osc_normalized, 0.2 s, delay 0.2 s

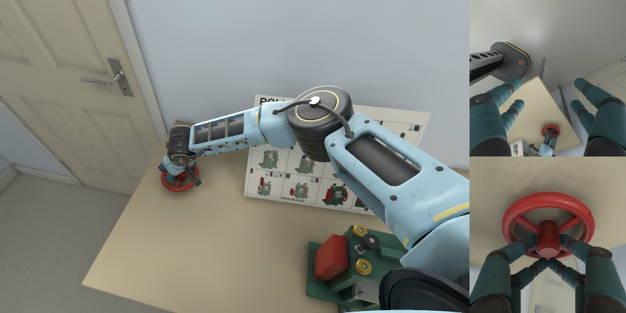R 584 39 886, 39 19 -90, -44 90 0, 24, tips 18 -19 131, 19 21 131, -19 7 127, -19 -7 127. L 332 398 1124, 0 -1 -100, 87 50 0, 72, tips 18 44 131, 19 -44 131, -19 -44 131, -19 43 131. Base. Camera 127 -19 1480, 60 -17 -78, -28 -96 0

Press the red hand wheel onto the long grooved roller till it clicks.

[0.002, 0.001, 0.159, 0.000, 0.000, 0.000, 0.86, -0.001, 0.027, -0.018, 0.000, -0.044, -0.031, 0.000, -0.040, -0.026, 0.000, 0.040, -0.026, 0.000, 0.000, 0.000, 0.000, 0.000, 0.000, -0.29, 0.000, 0.000, 0.000, 0.000, 0.000, 0.000, 0.000, 0.000, 0.000, 0.000, 0.000, 0.000, 0.000, 0.000, 0.000]
